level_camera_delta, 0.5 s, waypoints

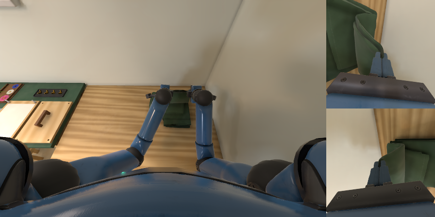R 179 558 484, -2 66 75, 2 75 -66, 5. L 16 558 490, 6 67 74, 5 -74 67, 5. Base. Head 0 57. Camera 1607, 0 84 54, 100 0 0

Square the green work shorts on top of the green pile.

R502451560488500499498 L501451560488500501498 B500500500
